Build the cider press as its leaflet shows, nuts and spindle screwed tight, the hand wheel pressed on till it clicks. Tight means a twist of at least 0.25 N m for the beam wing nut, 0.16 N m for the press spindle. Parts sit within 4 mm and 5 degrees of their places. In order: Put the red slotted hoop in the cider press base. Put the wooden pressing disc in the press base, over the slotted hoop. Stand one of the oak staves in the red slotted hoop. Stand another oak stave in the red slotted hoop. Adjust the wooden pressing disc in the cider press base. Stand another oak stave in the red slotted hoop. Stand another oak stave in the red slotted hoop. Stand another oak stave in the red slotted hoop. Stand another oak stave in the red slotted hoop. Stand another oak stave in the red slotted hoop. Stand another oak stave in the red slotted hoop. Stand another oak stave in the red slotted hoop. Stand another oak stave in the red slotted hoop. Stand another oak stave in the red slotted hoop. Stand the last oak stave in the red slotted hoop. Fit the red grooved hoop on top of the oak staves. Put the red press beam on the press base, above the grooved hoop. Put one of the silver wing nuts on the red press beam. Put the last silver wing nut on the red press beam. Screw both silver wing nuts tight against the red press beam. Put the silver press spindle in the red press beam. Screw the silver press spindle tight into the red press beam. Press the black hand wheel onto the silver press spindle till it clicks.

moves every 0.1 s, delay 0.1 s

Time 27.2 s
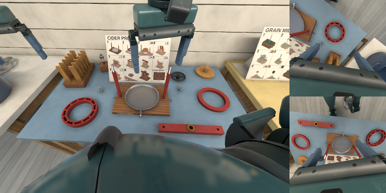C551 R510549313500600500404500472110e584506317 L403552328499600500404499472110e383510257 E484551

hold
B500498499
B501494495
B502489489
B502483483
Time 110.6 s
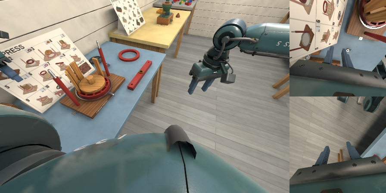C551 R555588326500600500404500473054e612523277 L364579333499600500592500460026e381501265 E514551

L450506453499498501500
L450506453
L450506454500499501500
L451505454500499501500
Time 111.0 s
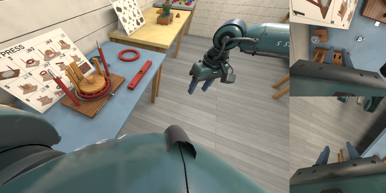C551 R555588326500600500404500473054e612523277 L343581313499600499592500462026e380502253 E514551

L451505455
L453505456499499500500
L463505465
L474503476
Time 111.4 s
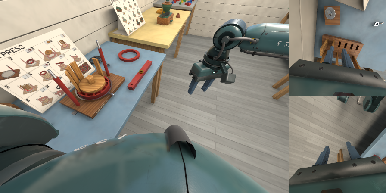C551 R555588326500600500404500473054e612523277 L323584293500600499593500463026e377506247 E514551

L486502488
L495500496500499501500
L499500499
hold
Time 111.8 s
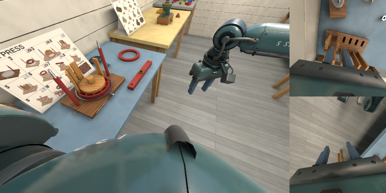C551 R555588326500600500404500473054e612523277 L318584289499600499593500464026e376509246 E514551

hold
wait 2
L500510500
L500520500
L500523501
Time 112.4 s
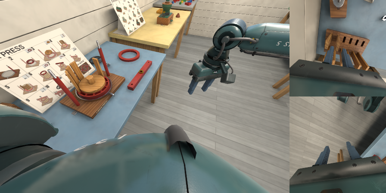C551 R555588326500600500404500473054e611523277 L318586288499600499593501464026e376510246 E514551

L500519500
L500511500
hold
hold
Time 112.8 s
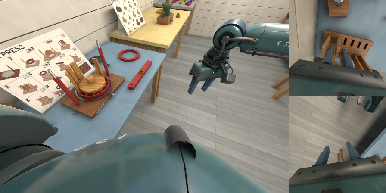C551 R555588326500600500404500473054e612523277 L318594288499600499593501464026e375513247 E514551

L500500500499501500474
hold
L500500500500500500500
hold
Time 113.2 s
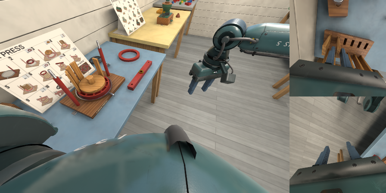C551 R555588326500600500404500473054e612523277 L318594289499600498593500463014e374513248 E514551

hold
hold
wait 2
L501482500
L503465502
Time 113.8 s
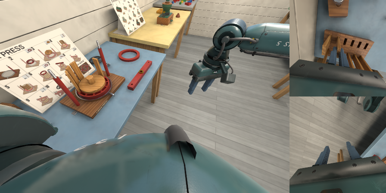C551 R555588326500600500404500473054e612523277 L318593289499600498593500463009e375513247 E514551

L517458513500503500500
L533461526500506500500
L541463532500507500500
L544463534500507499500
